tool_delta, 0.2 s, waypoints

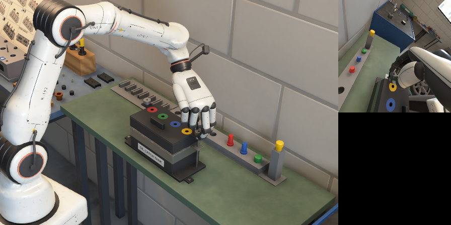R 112 904 1303, 1 100 1, 49 1 -87, 13, tips 20 50 176, 34 84 178, 8 85 177, -14 61 79, -31 60 72. Base. Camera 1059, 1 54 84, 100 -2 0

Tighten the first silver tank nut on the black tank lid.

R500500500500498534487t506538484i496482493m500483492r500500500l501500500 B500500500
